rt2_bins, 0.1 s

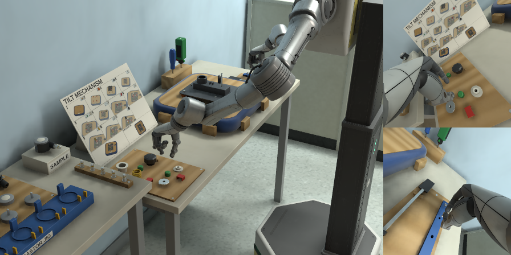R 527 -434 44, 1 0 -100, 100 1 1, 0, tips 18 42 122, 19 61 124, 7 47 72, -11 45 65. L 447 573 100, 0 0 -100, -100 -1 0, 15, tips 15 -29 134, 16 -72 135, 7 -47 80, -11 -43 71. Base. Camera -458 1999 1116, 43 -77 -48, -87 -49 0

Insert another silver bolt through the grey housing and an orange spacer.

0 130 132 129 128 128 128 255 128 128 128 128 128 128 128 128 128 128 128 128 128 128 128 128 128 128 218 128 128 128 128 128 128 128 128 128 128 128 128 128 128 128
